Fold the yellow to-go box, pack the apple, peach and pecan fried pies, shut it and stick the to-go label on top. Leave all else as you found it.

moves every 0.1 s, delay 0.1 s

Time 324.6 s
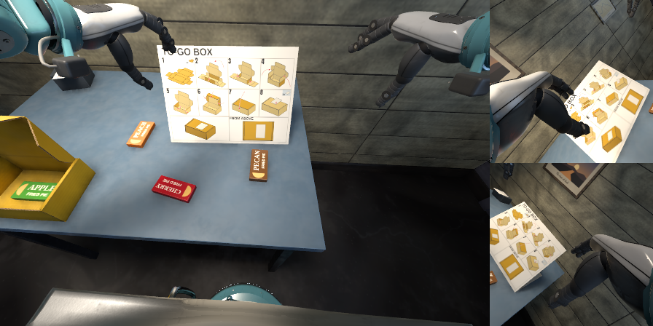C554 R556550336484590541467456583096t516488623i521605625m504607625e628541255 L456550343521590538457544421071t515497624i521411626m504410625e373538271 E504554

hold
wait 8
R493510501498493498500t499509502i500497501m500497500 L496505503499493498500t500503500i500496500m500497500
R486520502496486495500i500495501m500495500 L491511506498485495500t500507500i500493500m500493500
R480527504496483494500m500495500 L487516508497482494500t500506500
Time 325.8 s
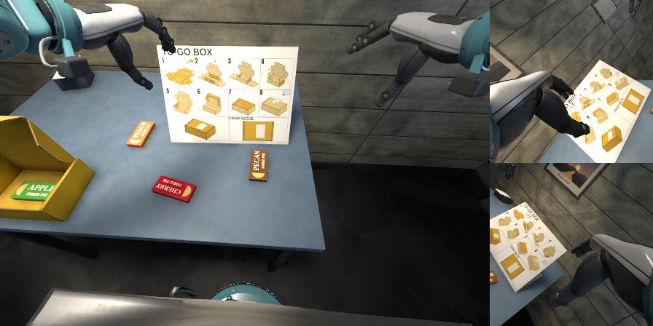C554 R555551336483590539463457583096t515489623i521604625m504606625e628541256 L455550343520590539460544419072t515497624i521410626m504410625e373538271 E504554

R477530504496482494500t500503500m500495500 L485518509497482494500
R476533503495482494500i500502499m500495500 L484520509497482494500
R476534503495483494500m500495500 L484520510497482494500
R476533504496483494500t500503500i500506498m500499500 L483521511497482495500
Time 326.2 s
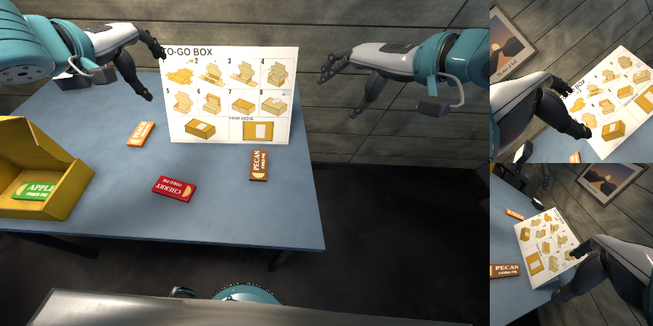C554 R546564337483594529440467572086t515497624i521595627m504600625e624545263 L449558347518590540487542410084t515503624i521404626m504404625e374541271 E504554

R476533504496483494500t500510501i500501499m500497500 L483521511497481495500
R475533503495483494500t500499500i500504498m500499500 L483521510498481495500
R475534503495483494500i500504498 L484520510498482494500
R475534503496483494500e478507523 L483520511497482494500
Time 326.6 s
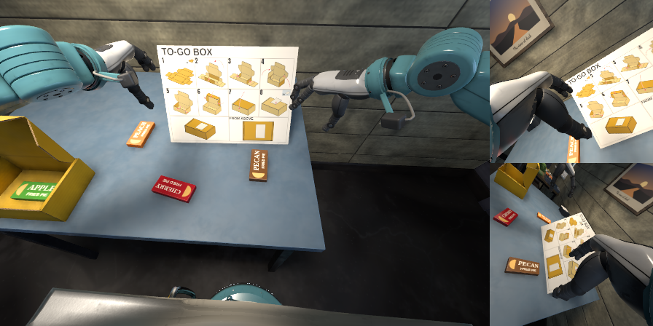C554 R535578338486597518421478556078t515503625i521594628m504596625e617550272 L441567351515590541515539409084t515503624i521404626m504403625e375545273 E504554

R476533504496483494500i500505498e475508523 L483521511497482495500
R476532504496483494500 L484521510497482495500
R475533503495483494500 L483520510497482494500
R475533503496483494500t500506501i500505499m500498500 L483520510497482494500e507505508
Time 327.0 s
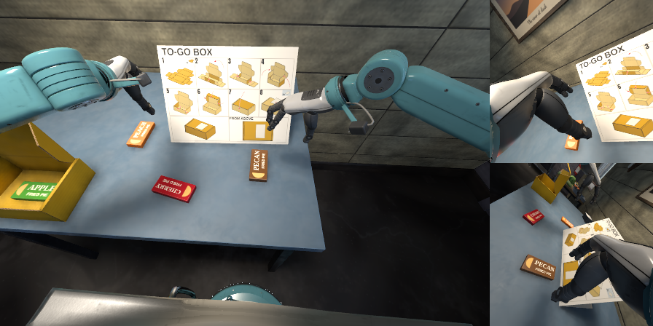C554 R525593339491599509407489535084t515497624i521595627m504596625e606554282 L434576356512591541542532415084t515503624i521404626m504403625e377549276 E504554

R475533503496483494500t500513501i500501500m500496500 L483520511498482495500
R478530503497486495500t501516501i500497500m500495500 L484520511498482495500
R480527502498491496500t500495499i500501499m500502500 L484521510497482494500
R484522502499495498500t500489499 L484521510497483494500
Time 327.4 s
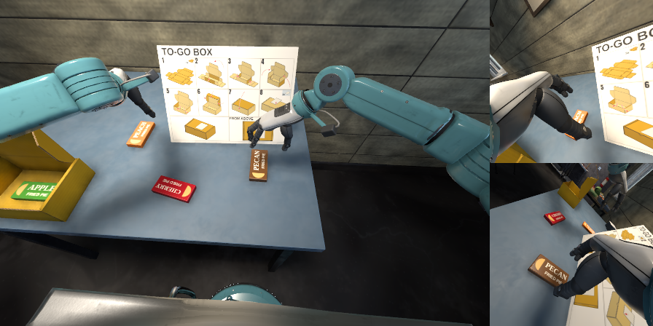C554 R515607340498600501401498513072t515508625i521595627m504593625e591559290 L427584360509591540566525429084t515503624i521404626m504403625e380552279 E504554

R488517501i501503498 L483520511497482495500
R493509501 L483520511497482495500
L484520510497482494500
R500500500 L484520510498482494500
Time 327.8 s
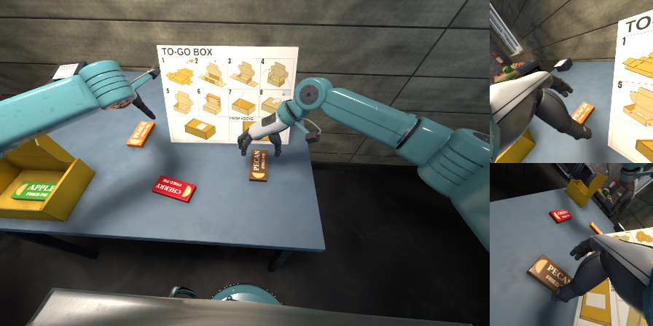C554 R510614340500600500400500508084t515497624i521597625m504596625e585563292 L419593365507592538584515448084t515503624i521404626m504403625e385556282 E504554

L483521510498482495500e512505510
L483520511497482495500
L484519511497483495500
L485519509498485495500
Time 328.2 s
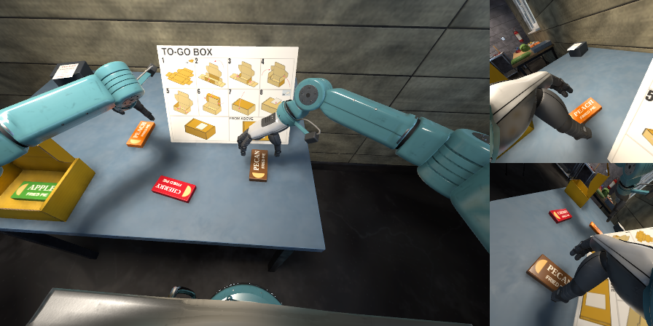C554 R510614340500600500400500508085t515497624i522597625m504596625e585563292 L412602369505593536596506472084t515503624i521404626m504403625e390559287 E504554

L485517509499489496500
L487515508499494498500
L489514507
L490512506
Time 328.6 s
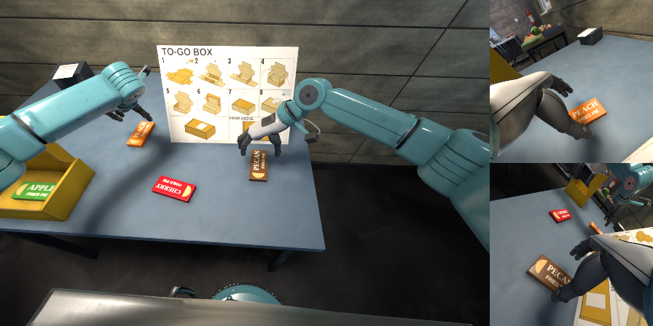C554 R510614340500600500400500508085t515497624i522597625m504596625e585563292 L406609373505594534599500488084t515503624i521404626m504403625e394562289 E504554

L492509504
L496505502
hold
L500500501
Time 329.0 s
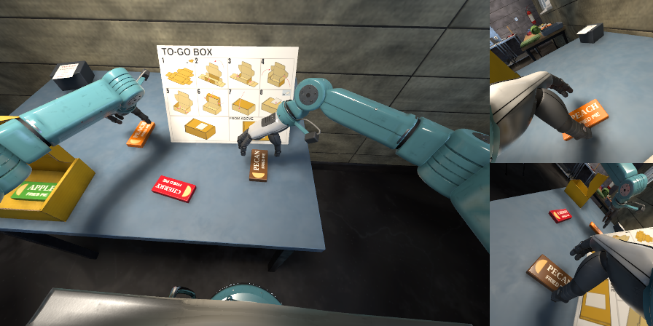C554 R510614340500600500400500508085t515497624i522597625m504596625e585563292 L403613374504594533599500488084t515503624i521404626m504403625e395563289 E504554

hold
hold
R500511500t500503500i500496500m500497500 L499510500t500497500i500502500m500503500
R501522499t500505500i500494500m500495500 L498522501t500495500i500504500m500505500
R501528499500501500500i500494500m500495500 L498528501m500505500
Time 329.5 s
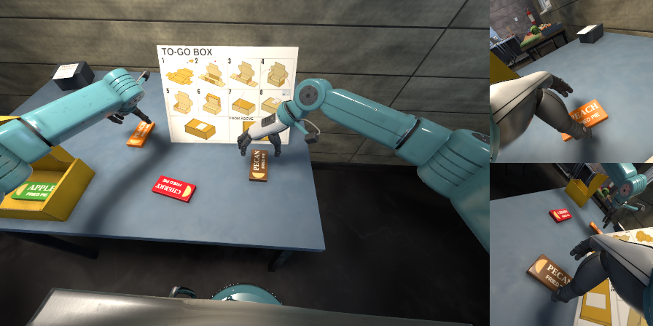C554 R510616341500600500400500508084t515497624i521596625m504596625e584564292 L402615375504594534599500488083t515503624i521404626m504404625e395563289 E504554

R500527500t500502500i500499500m500499500e496509498 L499527500t500496500i500504500m500504500
R500523500t500505500i500496500m500498500 L500522500i500501500m500501500
R500517500t500502500i500499500m500498500 L500517500t500493500i500504500m500503500
R500510500t500504500i500496500 L500510500t500499500i500499500m500501500
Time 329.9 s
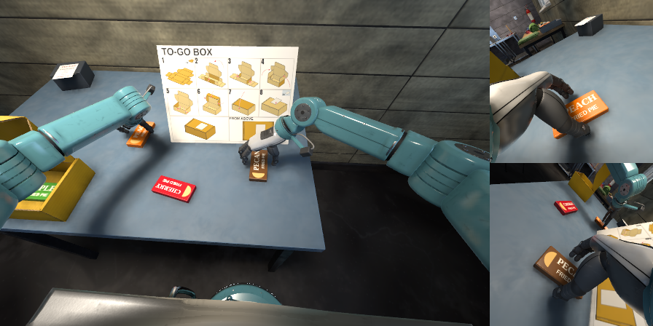C554 R510627340500600500400500509074t515502624i521591625m504592625e583568290 L402626375504594534599500488073t516497624i521409626m504409625e398568289 E504554

Rt500499500i500501500 Lt500494500i500504500m500503500
Rt500499500i500501500 Lt500502500i500500499m500499500
Rt500502500i500496500m500497500 Lt500498500i500501500m500503500
Rt500508500i500490500m500492500 Lt500494500i500505500m500508500
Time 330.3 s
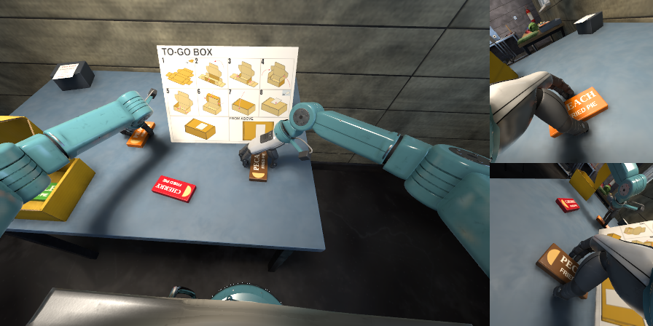C554 R510629340500600500400500509071t515504625i521590625m504590625e582569290 L402628375504594534599500488068t516494625i521411625m504410625e399569289 E504554

Rt500511500i500487500m500488500 Lt500489500i500511500m500512500
Rt500511500i500494500m500488500 Lt500490500i500512500m500512500
Rt500503500i500501500m500495500 Lt499500500i500499500m500499500
Rt500499500i500499500m500501500 Lt500494499i500501500m499500500
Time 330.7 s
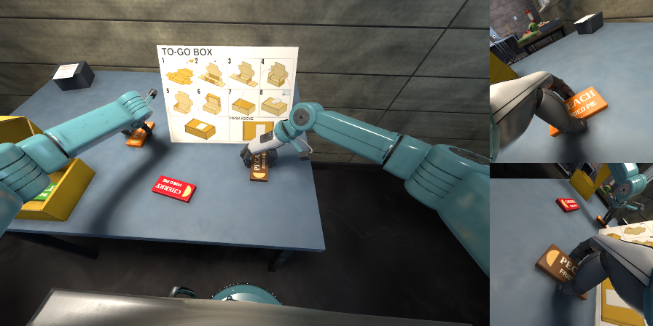C554 R510629340500600500400500509053t515512625i521580625m504580625e582569290 L402628375504594534599500488053t515487625i521419626m505419625e399569289 E504554

Rt500505500i499494500m500499500 Lt500487498i500505499m500502499
Rt500512499i499490499m500496499 Lt501485498i500509499m500504499
Rt501516498i499490499m500494499 Li500509499m500505499
Rm500495499 Lt501485498i500511499m500508499
Rt501517498i500489499m500494499
hold
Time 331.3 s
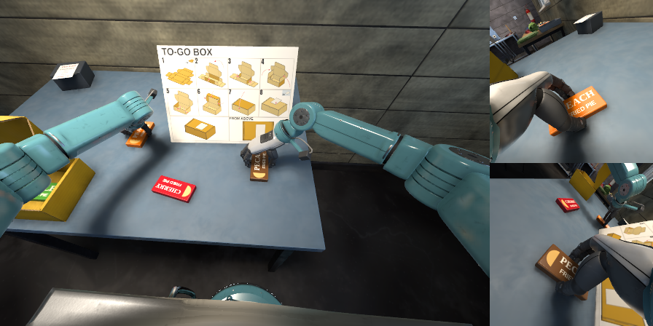C554 R510629340500600500400500509051t515513625i521579625m504579625e582569290 L402628375504594534599500488051t515485624i521419625m505419625e399569289 E504554

hold
R500491500 L500494500
R500480500 L500488500
R501468501 L500480500e493489501
R503462500500501500500 L500476500
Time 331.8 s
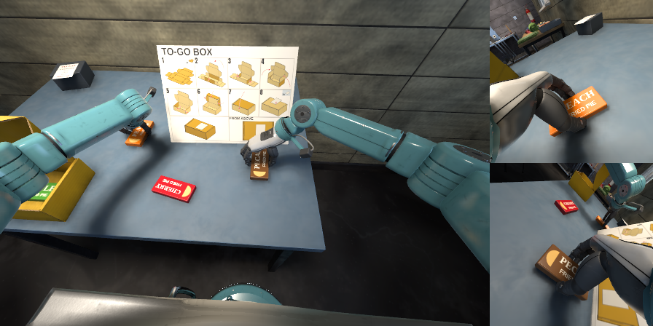C554 R510625340500600500400500509051t515513625i521578626m504579625e583567290 L402626375504594534599500488051t515485624i521419625m505419625e398568289 E504554

R506458500501505502500 L501472500
R510458499503511504500 L502470498500501500500
R515459497504514505500e532482489 L505469496501505501500
R519460497504516506500 L508470495502509503500
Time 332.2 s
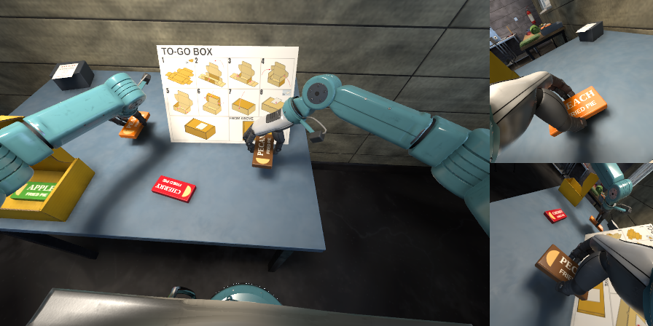C554 R512608340498600503401497517051t515513625i521578626m504579625e591561290 L402615374504594534599500487051t515485624i521419625m505419625e395563289 E504554

R523463497504516506500 L510471494502513505500
R526465497504516506500 L512473492502516506500
R527465497504517506500 L515475491502518506500
R527465497504517506500 L517476490503518505500
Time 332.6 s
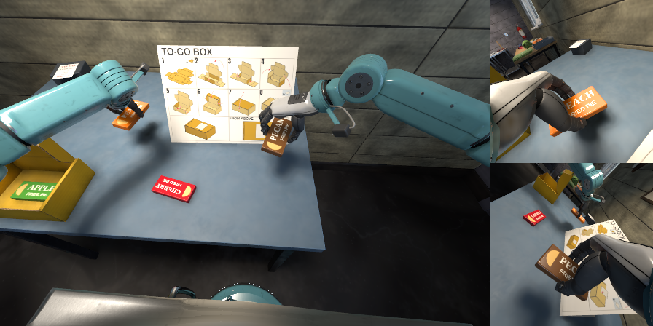C554 R521592339490599511409487539051t515513625i521578626m504579625e605554283 L407602372504593536595507470051t515485624i521419625m505419625e389559286 E504554

R527466497504516506500 L518477489503518505500
R528466497504516506500 L519479488503518505500e487488490
R528466497504516506500 L519480488503518506500
R527466497504517505500 L519479487502518506500
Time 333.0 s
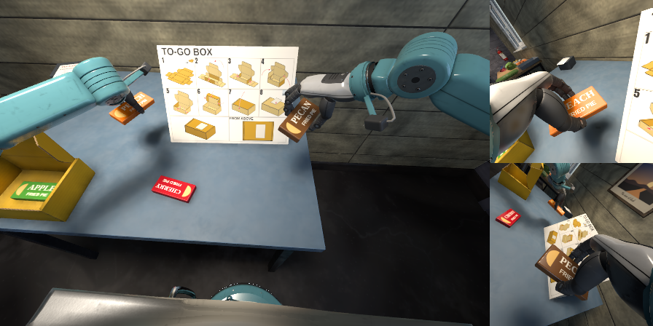C554 R533577338485597520423476559051t515513625i521578626m504579625e616549273 L414593368507592538583516446051t515485624i521419625m505419625e383555281 E504554

R527466497504517505500 L519479488502518505500
R527466497504516506500e515486479 L519479488503518505500
R526467497504516506500e514486479 L520479488503518506500t502484498i499510499m500506499
R524469497504517506500 L519479488503518506500
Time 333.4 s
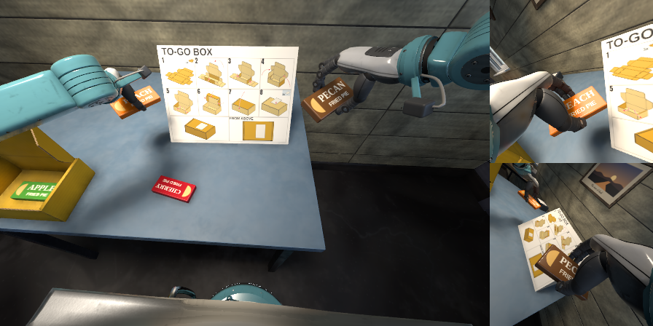C554 R545562338483594530442466574051t515513625i521578626m504579625e624544264 L423584362509591540564525427051t515485624i521419625m505419625e379551277 E504554

R521473497505517505500 L519479488503517505500
R517478497504515505500 L519479488502518505500
R510487499503509503500 L519479488502518506500
R504495500501504501500 L519479488503518506500
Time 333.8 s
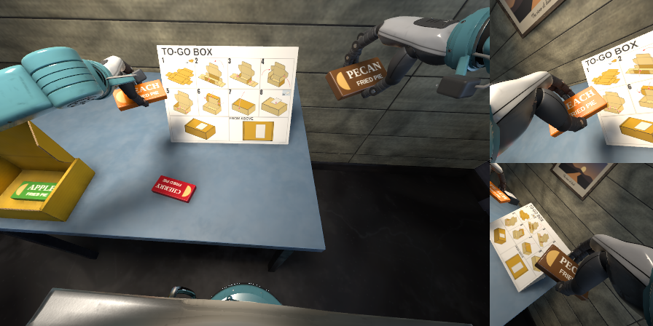C554 R554551337484590540464457583051t515513625i521578626m504579625e627541257 L431575357512591541540533415051t516485624i521419625m504419625e376548274 E504554

R500500500 L519479488503518505500
L519479488503518505500
L520479488503518506500
L520479488502518506500
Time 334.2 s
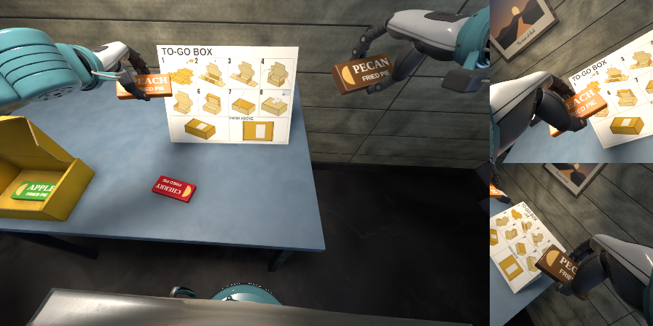C554 R555549337484590541468456584051t515513625i521578626m504579625e627540257 L440566352515590541513539409051t516485624i521419625m504419625e374545271 E504554

L519478489502518505500
Rt500517497i500489498 L518479489503518505500e497489497
L517481489503518506500
L516483490503517506500t500484497
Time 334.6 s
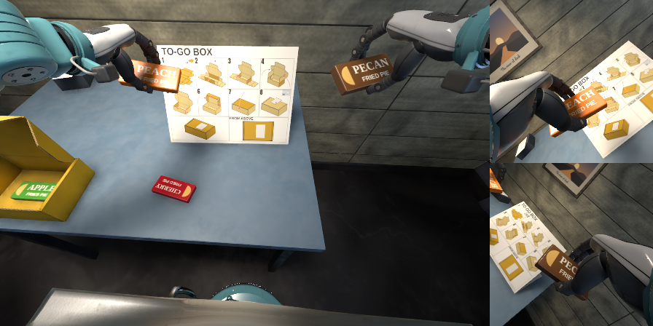C554 R555550337484590541468456584051t515513625i521578626m504579625e627540257 L448557347518590540486543411051t516485624i521419625m504419625e373541271 E504554

L514485491503518505500
L511487493502517505500
L506492496501510503500
hold
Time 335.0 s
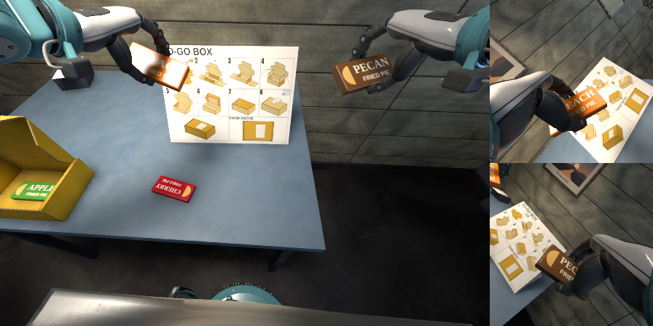C554 R555549337484590541468456584051t515512624i521578625m504579625e627540257 L454550343521590539460544420051t516485624i521419625m504419625e373538270 E504554

hold
hold
hold
B499504500
B497510500
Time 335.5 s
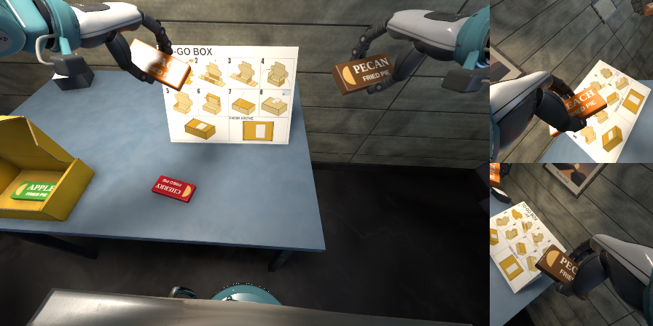C554 R555549337484590541468456584051t515512624i521578625m504579625e627540257 L455549343521590538457544421051t516485624i521419625m504419625e373538271 E504554

B495517500
B494523500
B492530501
Lt499484498 B490536501
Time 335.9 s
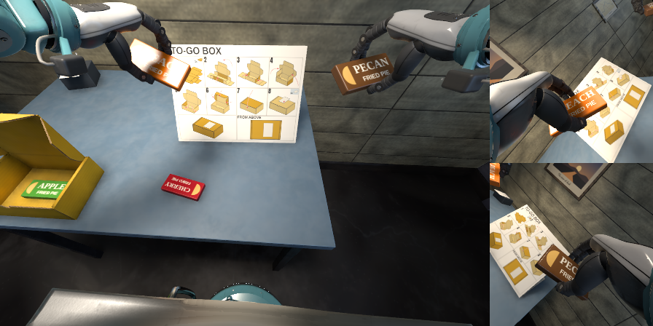C554 R555549337484590541468456584051t515512624i521578625m504579625e629540257 L455549343521590538457544421051t516485624i521419625m504419625e375538271 E504554

B489541500
Rt502517498 B488547500
B486552501
B484556501
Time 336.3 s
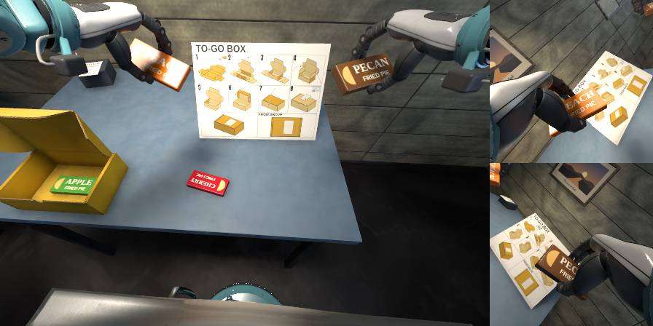C554 R555550337484590541468456584051t515512624i521578625m504579625e630540257 L455549343521590538457544421051t515485624i521420625m504419625e376538271 E504554

B484559501
B483562501
B482565501
B482567501
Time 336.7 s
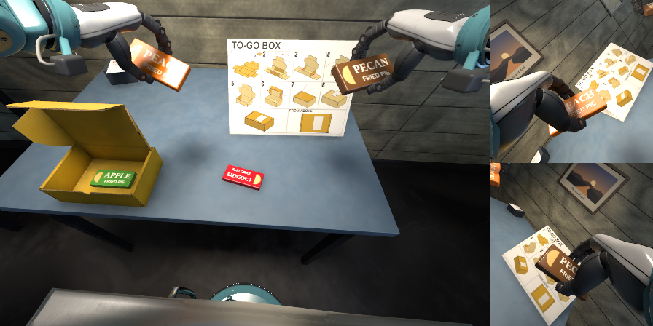C554 R555550337484590541468456584051t515512624i521578625m504579625e631540258 L455550343521590538457544421051t515486624i521420625m504419625e377538271 E504554

B482569501
B481569500
B481569500
Lt502484498 B481568501
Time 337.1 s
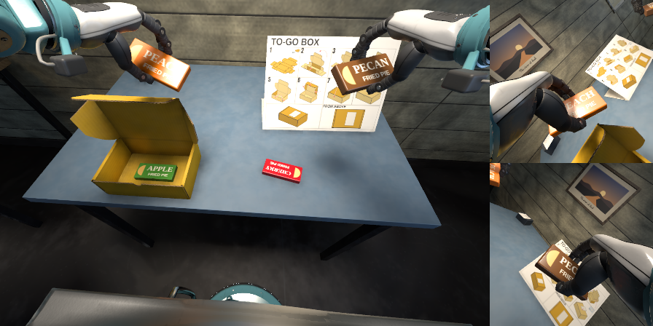C554 R555549337484590541468456584051t515512624i521578625m504579625e631540258 L455550343521590538457544421051t514486624i521420625m504419625e377538271 E504554

B482566501
B483564501
B483561501
B484558501
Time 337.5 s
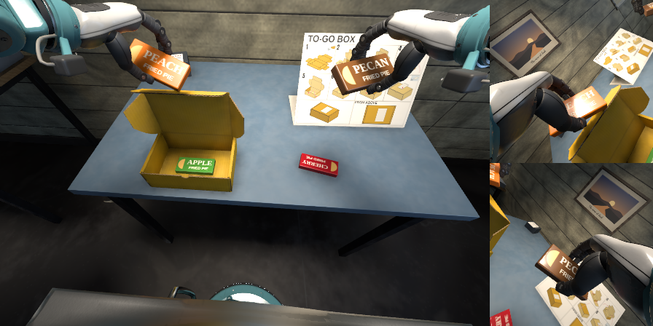C554 R555549337484590541468456584051t515512624i521578625m504579625e631540258 L455550343521590538457544421051t515486624i521420625m504419625e377538271 E504554

B485554501
B487549500
B488544500
B490539501
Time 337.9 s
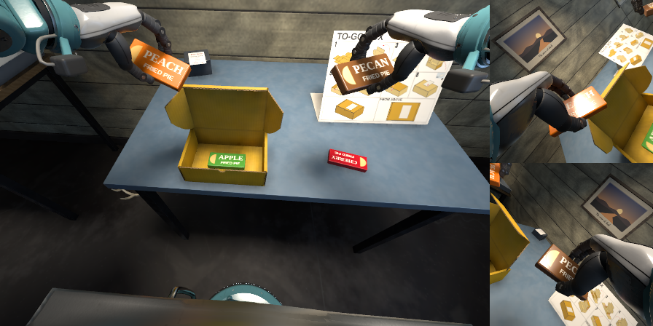C554 R555549337484590541467456584051t515512624i521578625m504579625e630540258 L455550343521590538457544421051t515486624i521420625m504419625e376538271 E504554

B491533501
B493527500
B494520500
B496514500
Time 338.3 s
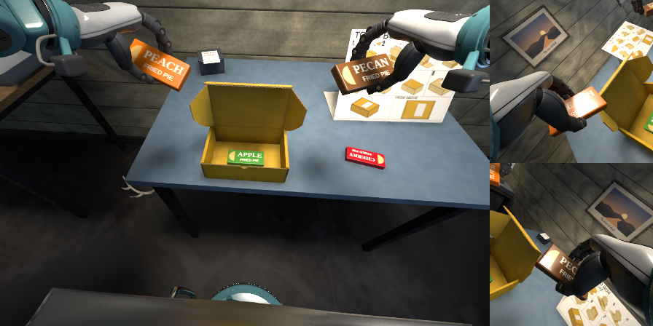C554 R555549337484590541468456584051t515512624i521578625m504579625e629540257 L455550343521590538457544421051t515486624i521420625m504419625e375538271 E504554

B498507500
hold
hold
hold
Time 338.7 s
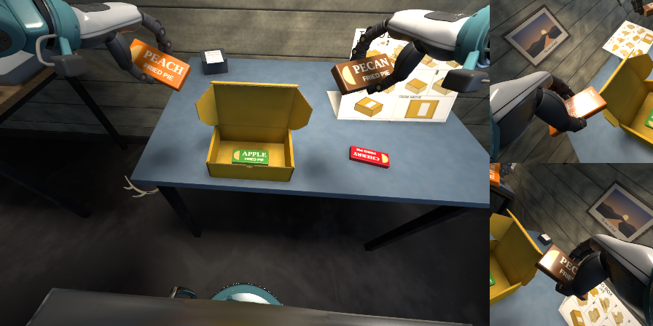C554 R555549337484590541468456584051t515512624i521578625m504579625e627540257 L455550343521590538457544421051t515486624i521420625m504419625e373538270 E504554

hold
L500502499499499500500
L508515495494496498500
L515530490489493496500
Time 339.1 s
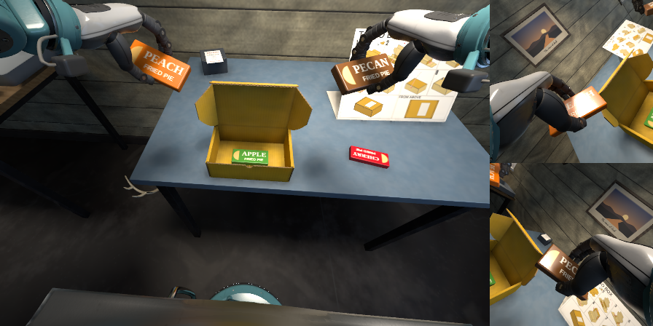C554 R555549337484590541468456584051t515512624i521578625m504579625e627540257 L455550343521590537459543420051t515486624i521420625m504419625e373538271 E504554

L520541487486491495500
L522546485486491494500
L524547485486491494500
L526547487486491495500
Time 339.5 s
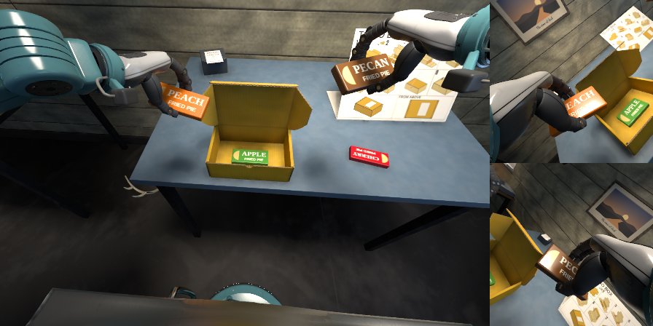C554 R555549337484590541468456584051t515512624i521578625m504579625e627540257 L464569336525594522472528408051t515486624i521420625m504419625e377543276 E504554

L532544495485491495500e525519526
L537540504485491495500e533519530
L541536511486491495500e539520530
L543533514488492495500e543519528
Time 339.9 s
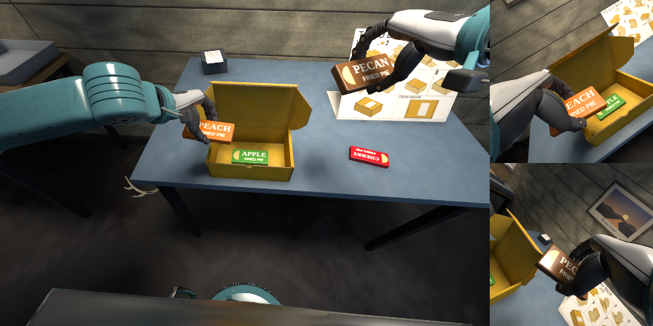C554 R555549337484590541468456584051t515512624i521578625m504579625e627540257 L478587335530595504487509401051t515486624i521420625m504419625e388552287 E504554

L544532515492495497500
L542533516
L535538517
L526543517
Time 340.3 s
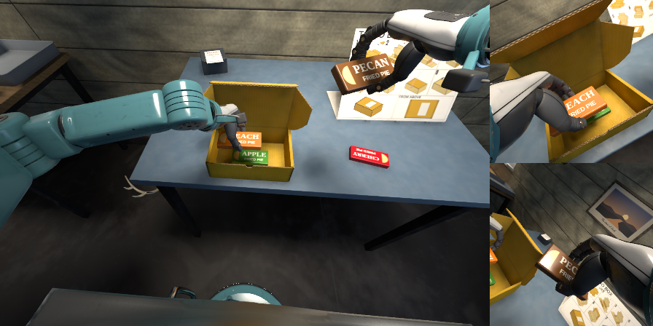C554 R555549337484590541468456584051t515512624i521578625m504579625e627540257 L496601341534594497493499400051t515485624i521420625m504419625e406560297 E504554

L515543514
L506539510e510517496
L501531506e504512496
L500522503e502509497
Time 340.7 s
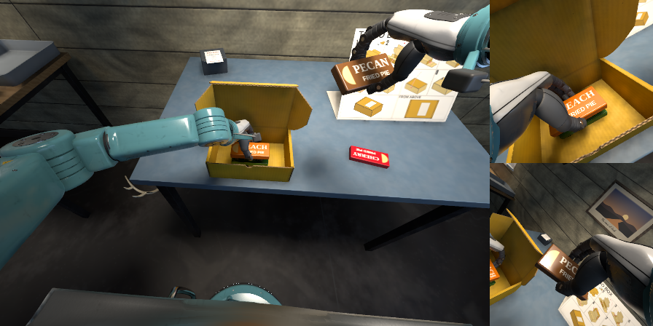C554 R555549337484590541468456584051t515512624i521578625m504579625e627540257 L502619347534594497493499400051t515485624i521420625m504419625e415569298 E504554

L499511502e501505498
Le500501499
hold
hold
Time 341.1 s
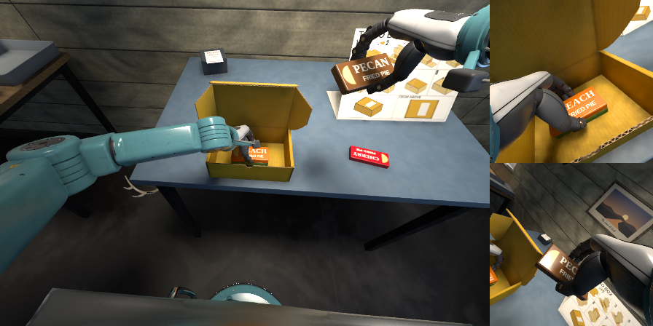C554 R555549337484590541468456584051t515512624i521578625m504579625e627540257 L502623347534594497493500400051t515485624i521420625m504419625e416571297 E504554

L500500500t500488499i500507500m500505500
Lt500496500i500502500m500502500
Lt500501500i500499500m500499500
Lt500501500i500499500
Lt500502500i500498500m500498500
Lt500502500i500498500m500497500
Lt500507500i500494500m500494500
Lt500508500i500493500m500493500
Lm500495500
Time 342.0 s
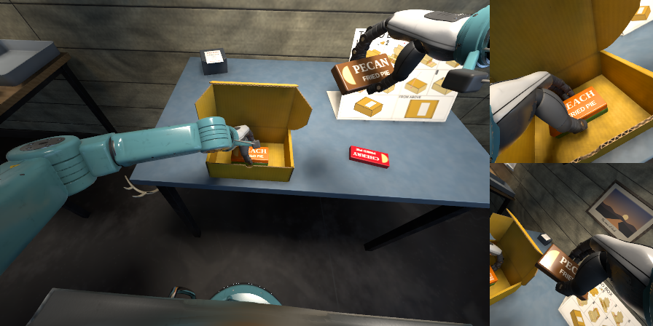C554 R555549337484590541468456584051t515512624i521578625m504579625e627540257 L502623347534594497493500400059t515490625i521416625m504415625e416571297 E504554

hold
hold
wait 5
L501500500
hold
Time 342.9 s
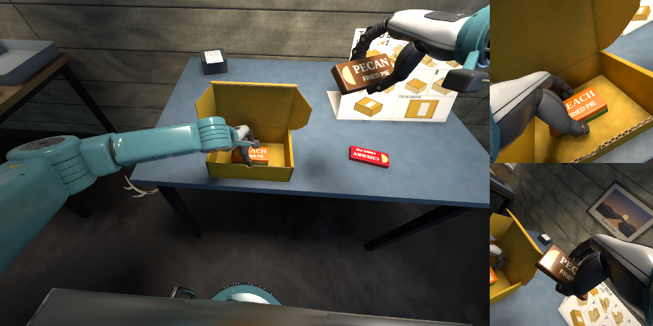C554 R555549337484590541468456584051t515512624i521578625m504579625e627540257 L502623347534594497493500400071t515496625i521410625m504410625e416571297 E504554

hold
hold
R489514496495505499500 L500486497503502501500
R478529492490510499500 L499471494507504502500
R470538490488512498500 L494459490508505503500
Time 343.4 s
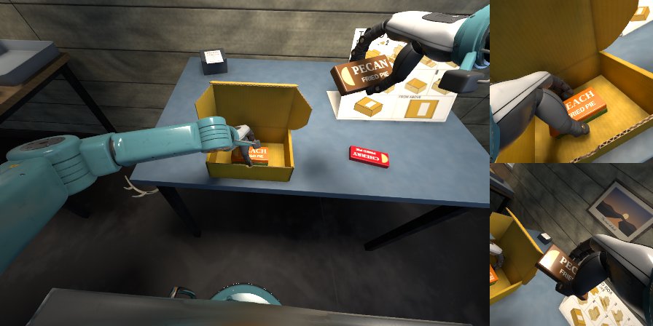C554 R553552336486591539470459586051t515512624i521578625m504579625e626541259 L503621347533594499492501400071t515496625i521410625m504410625e416571297 E504554

R468541489487512498500 L488455487508505503500e481478502
R467543489487512498500 L479456484508505503500e473476498
R466544490488512498500 L472461481508505503500
R464542497488511498500 L467464480507505503500
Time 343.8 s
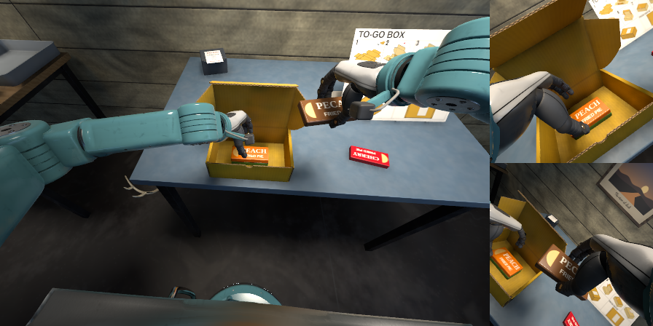C554 R540569331494597523485476596051t515512624i521578625m504579625e616546274 L497603342530595508484514402071t515496625i521410625m504410625e407563297 E504554

R461540505488511498500e453514536 L464465481507506504500
R459536514488511498500 L464465484507506504500
R459533519489511498500 L465463489508505503500
R459532521493507499500 L467461499508505503500
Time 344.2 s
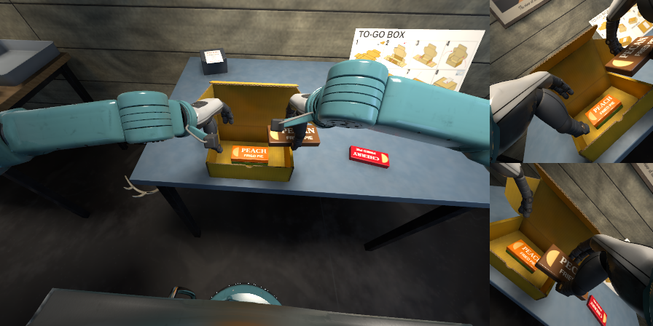C554 R524586332499600506501494600051t515512624i521578625m504579625e596552289 L483588334526595517476524406071t515496625i521410625m504410625e392554290 E504554

R460533522 L469459507507505503500e473473478
R464536522 L471458512507505503500e478474479
R471539521 L472458514508505503500e482479480
R482540518 L472459515508505503500e485483481
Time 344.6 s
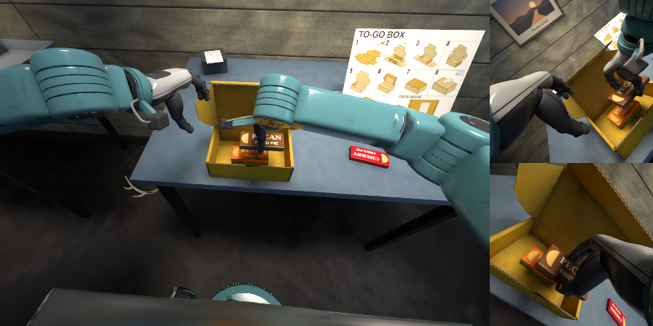C554 R508601341501600499508501600051t515512624i521578625m504579625e576559296 L469570336523594526468533411071t515496625i521410625m504410625e380544281 E504554

R492538514 L473460515507506503500e487485482
R498530510 L477464513508505503500e489488484
R501521505 L481472509508505503500
R501512502 L489484505
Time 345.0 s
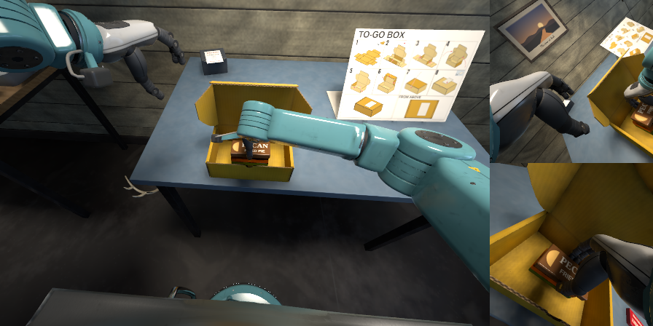C554 R502617347501600499508501600051t515512624i521578625m504579625e569565295 L458554343522591535460541418071t515496625i521410625m504410625e375537273 E504554

L496494502
R501500501 L500500501
hold
hold
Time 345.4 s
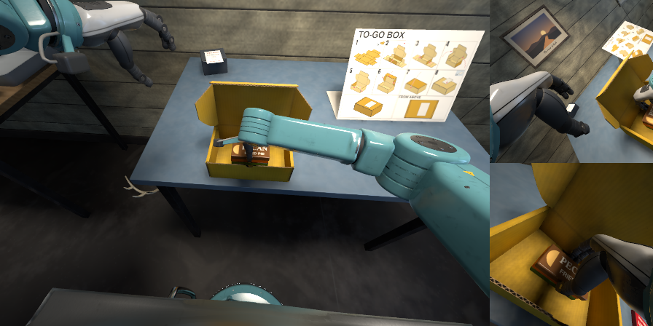C554 R502620347500600500507500600051t515512624i521578625m504579625e569567294 L455549344521590538457544421071t515496625i521410625m504410625e374536271 E504554

R500500500
Rt500508500i500495500m500497500
Rt500499500i500499500m500499500
Ri500501500m500501500
Rt500499500i500502500m500502500
Rt500499500i500503500m500503500
Rt500498500i500503500m500503500
Rt500493500i500509500m500508500
